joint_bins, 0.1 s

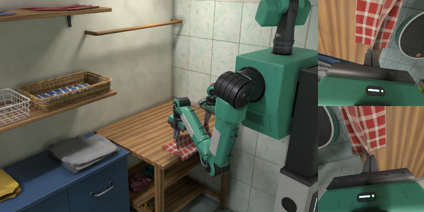R joints 22 16 -25 100 21 -103 -70, 583 -180 100, 19 3 -98, 97 14 19, 2. L joints 12 -8 -15 104 -9 -108 -69, 539 107 99, 19 2 -98, -97 -15 -19, 2. Torso joints 750. Base. Camera -572 1099 894, 73 -57 -38, -62 -78 0

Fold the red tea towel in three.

133 125 127 117 130 126 126 0 133 127 131 118 132 126 127 1 128 128 128 128
